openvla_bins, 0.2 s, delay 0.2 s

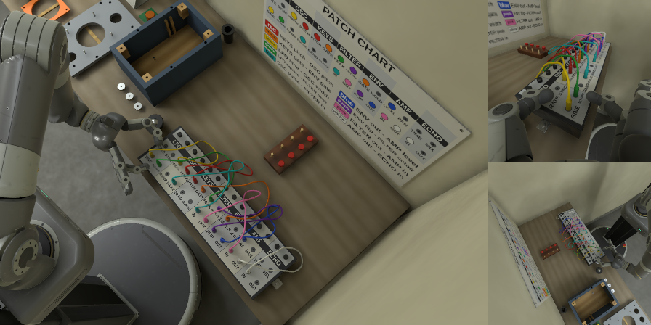R -263 -24 1177, 86 47 18, -42 87 -26, 58, tips 0 -41 166, 30 121 160, 0 41 169, -30 122 159. Base. Camera 1184, -2 -32 -95

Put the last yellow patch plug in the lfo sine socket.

120 124 126 127 130 128 101 128 128 128 128 129 127 128 128 128 128 128 128 128 128 128
